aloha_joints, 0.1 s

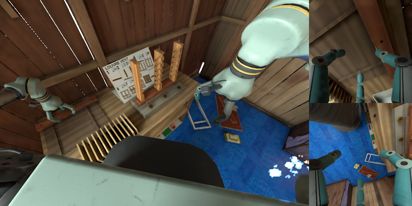R joints 98 39 -67 132 -120 135 -134, 346 -159 371, 5 0 -100, 100 0 5, 104, tips 0 -60 146, 52 30 146, -52 30 147. L joints 24 84 -41 80 -118 86 20, 349 637 102, 0 0 -100, 63 78 0, 83, tips 0 49 146, 43 -25 147, -43 -25 146. Torso joints 401. Base. Camera 98 15 668, 60 10 -79, 16 -99 0
[0.421, 1.469, -0.708, 1.403, -2.057, 1.509, 0.345, 0.58, 0.000, 0.049, 0.146, 0.043, -0.025, 0.147, -0.043, -0.025, 0.146, 1.710, 0.682, -1.171, 2.297, -2.090, 2.363, -2.345, 0.73, 0.000, -0.060, 0.146, 0.052, 0.030, 0.146, -0.052, 0.030, 0.147, 0.401, 0.000, 0.000, 0.000]

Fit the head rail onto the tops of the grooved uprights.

[0.447, 1.448, -0.706, 1.364, -2.080, 1.538, 0.308, 0.59, 0.000, 0.050, 0.147, 0.042, -0.025, 0.147, -0.042, -0.025, 0.147, 1.710, 0.682, -1.171, 2.297, -2.090, 2.363, -2.345, 0.73, 0.000, -0.061, 0.146, 0.052, 0.030, 0.147, -0.052, 0.030, 0.147, 0.401, 0.000, 0.000, 0.000]
